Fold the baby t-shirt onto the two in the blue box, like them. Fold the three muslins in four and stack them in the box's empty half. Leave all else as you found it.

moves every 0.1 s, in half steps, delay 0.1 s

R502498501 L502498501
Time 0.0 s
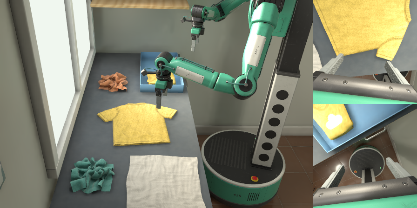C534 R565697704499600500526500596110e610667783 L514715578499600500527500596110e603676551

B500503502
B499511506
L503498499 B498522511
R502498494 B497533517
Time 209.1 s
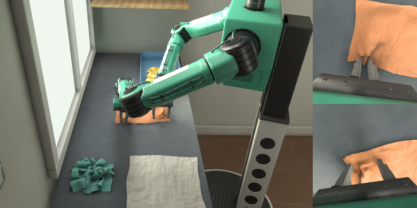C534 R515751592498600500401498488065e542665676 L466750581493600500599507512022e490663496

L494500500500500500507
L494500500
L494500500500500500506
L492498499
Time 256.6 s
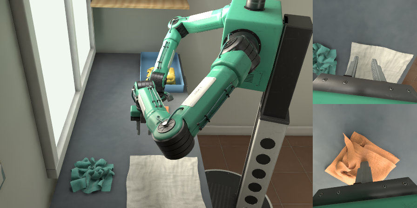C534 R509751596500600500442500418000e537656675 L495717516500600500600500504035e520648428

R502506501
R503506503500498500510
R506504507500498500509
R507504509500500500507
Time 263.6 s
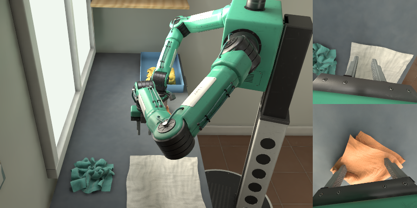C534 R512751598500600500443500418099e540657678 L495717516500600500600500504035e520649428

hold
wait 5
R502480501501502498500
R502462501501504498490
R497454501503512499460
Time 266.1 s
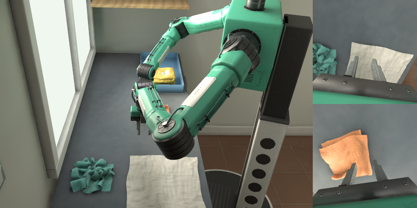C534 R496742600503600501400503493042e539658677 L495717516500600500600500504035e520649428

R502506501500502500500
hold
hold
R504508500
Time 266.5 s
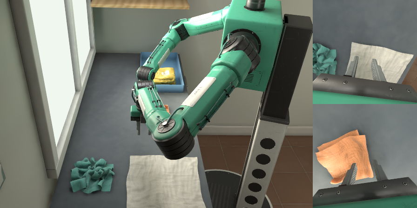C534 R496745600503600501400503497042e540660676 L495717516500600500600500504035e520648428

R507518499497500501500
R507522499
R506520500499498502500
R506512500
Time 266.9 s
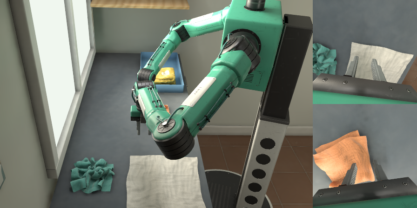C534 R497748600503600500400503496042e540662675 L495717516500600500600500504035e520649428

hold
hold
hold
R502502501
R502504501
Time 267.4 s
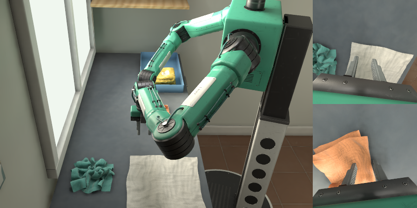C534 R497750599502600500400502496042e541663675 L495717516500600500600500504035e520649428

R502506501
R502504501500500500497
R504504500
R506506500500500500496
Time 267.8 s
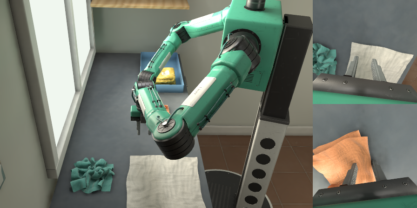C534 R497751599503600500400503496039e541663675 L495717516500600500600500504035e520648428

hold
R506506502498500499495
R508504501
R508504501499500502495
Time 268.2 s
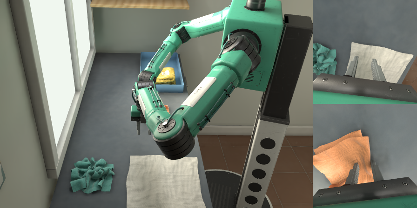C534 R498751599503600500400503496031e541663675 L495717516499600500600501504035e520649428

R508506501
R507506503500500500496
R510506502
R508504501500500500495
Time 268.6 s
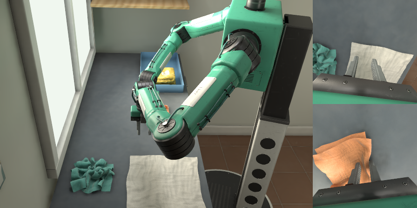C534 R499751599503600500400503496022e542664675 L495717516500600500600500504035e520649428

R510504502
R507506503500502500495
R510506502
R510506502500500500496
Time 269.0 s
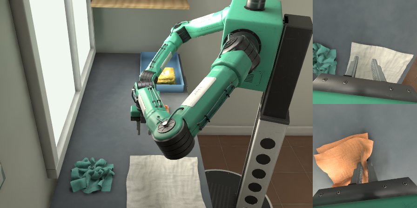C534 R500751599503600500400503496013e542664676 L495717516500600500600500504035e520649428

R510506502
R508506501500500500497
R510506502
R510506502501500498500
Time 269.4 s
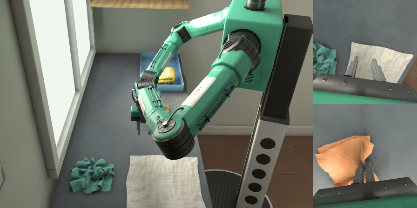C534 R500751599503600500400503496005e542664676 L495717516500600500600500504035e520649428

R512506503
R512506503
hold
hold
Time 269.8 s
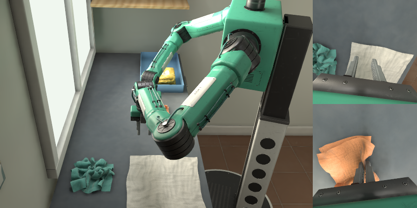C534 R501751599503600500400503496005e542664676 L495717516500600500600500504035e520649428

hold
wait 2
R507478503500500500500
R514456504499500502500
R520436504500500506500
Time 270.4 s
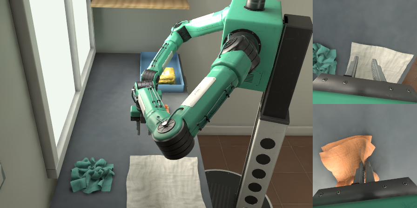C534 R502748600503600500400503496004e542663677 L495717516500600500600500504035e520649428

R528426505500500506500
R533422509500500506500
R537422511500500506500
R539426516499500508500e513462536
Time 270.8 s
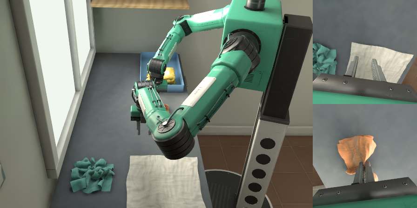C534 R508732601498600500400498496004e545657684 L495717516500600500600500504035e520648428

R538428522501500509500
R536432532500500511500
R534438538498500514500
R528450538501500513500
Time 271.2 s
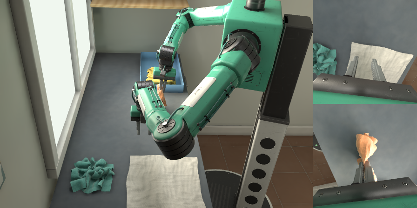C534 R516717607490599499401490496004e549649693 L495717516500600500600500504035e520649428

R521466528500500511500
R509482515
hold
hold
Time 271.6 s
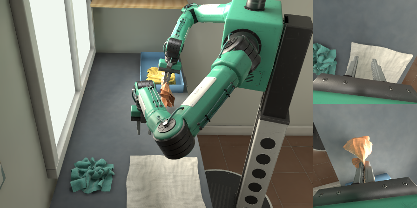C534 R519711612483599499402483496004e556645700 L495717516500600500600500504035e520649428

hold
hold
hold
hold
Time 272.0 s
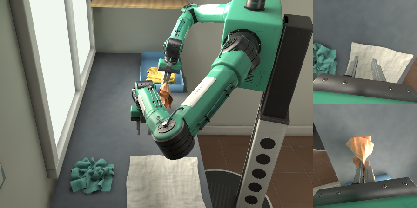C534 R519711611483599499401483496004e556645700 L495717516500600500600500504035e520649428

hold
hold
R503498503
R504498506 B499501502
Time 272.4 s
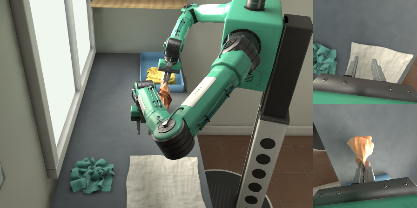C534 R519711611483599499401483496004e556645700 L495717516500600500600500504035e520649428

R504498512500502500500 B498502504
R506498518500504500500 B497504507
R508498523500504500500 B497505509
R507500529500504500500 B496506512
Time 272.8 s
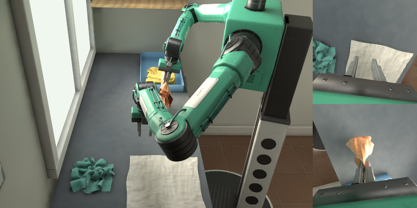C534 R519711612484599499401484496004e556644700 L496717513500600500600500506035e522649426

R505500535500506500500 B495507514
R507498540502508501500 B494508516
R510498543502508501500 B493508517
R510498548500508500500 B492509519
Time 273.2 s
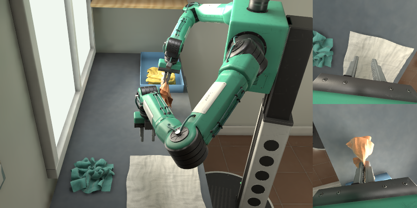C534 R519711612483599499401483497004e558643699 L499717505500600500599500510035e529649419

R511498552500508500500 B492510521
R510498554500508500500 B492511522
R509500556500508500500e548480531 B491511522
R511500557500510500500e550480532 B491512523
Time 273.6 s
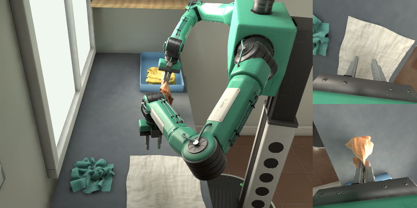C534 R519711612484599499401484496004e561640698 L505717492500600500599500517035e540649409

R513498557500510500500e552484530 B491512524
R513498557500510500500e552482530 B491512524
R510498558500508500500 B491511523
R509498556502508501500 B491511522
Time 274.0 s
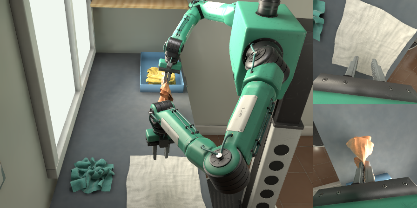C534 R519711612484599499401484497004e565636696 L513717479500600500597500524035e553649398

R510498554500510500500 B491511522
R511500552500508500500 B492510521
R510498548500508500500 B493509519
R508498544500508500500 B493509517
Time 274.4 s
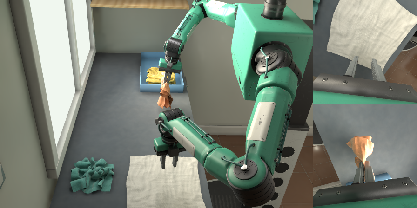C534 R519711612484599499401484496004e570633693 L521717467499600500595501530035e566649389

R505500541500506500500 B494508516
R507498535502506501500 B495507514
R506498528 B496506512
R505500524500504500500 B496505510
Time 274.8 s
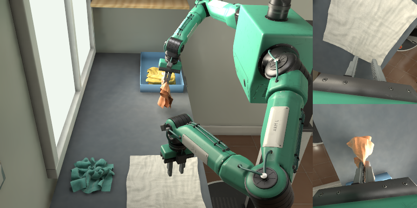C534 R519711612484599500401484497004e573630690 L526717459500600500594501534035e576649383

R504500517 B497504507
R504498510 B498502505
R502498505
hold
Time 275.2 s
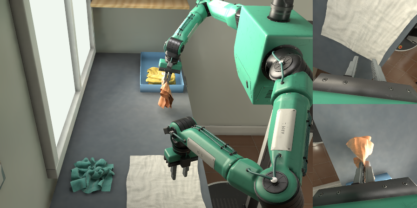C534 R519711611484599499401484496004e574629689 L529717456499600500593501536035e581649380

hold
hold
hold
hold
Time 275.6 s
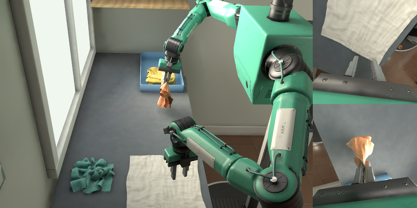C534 R519711612484599499401484496004e574629689 L529717456500600500593500536035e581649380

hold
hold
hold
hold
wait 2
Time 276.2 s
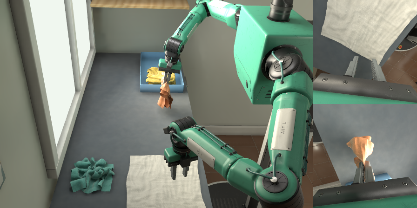C534 R519711612484599499401484496004e574629689 L529717456500600500593501536035e581649380

hold
R514484514500500506500
R525470528500500511500
R538460544500500515500
R543454557499500519500
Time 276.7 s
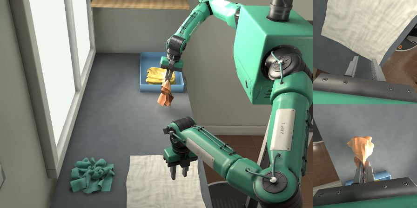C534 R521708615480598499402480496004e580627691 L529717456500600500593500536035e581649380

R544456566498500521500
R542464570500500522500
R539472573500500520500
R538480576500500520500
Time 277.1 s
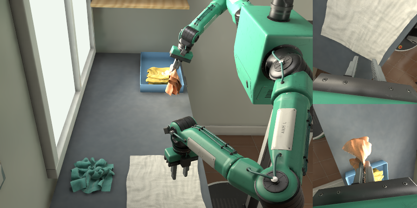C534 R530699628465594498406465496004e608617695 L529717456500600500593501536035e581649380

R539488579500500522500e631452477
R539492579500500522500e622458468
R538494581499500519500e604460463
R535496582499500519500
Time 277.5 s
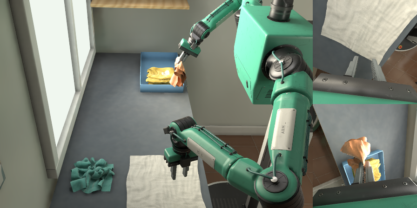C534 R538696645451587498413451496004e636606690 L529717456500600500593500536035e581649380

R533496583499500519500
R530496584501500518500
R525496586501500518500
R520496586500500515500
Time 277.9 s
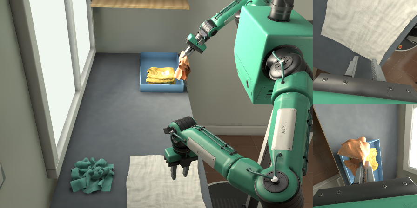C534 R545696664440580498420440496004e651597683 L529717456500600500593501536035e581649380

R513496588499500513500
R506496589499500513500
R502498590500500511500
R504498588500500511500
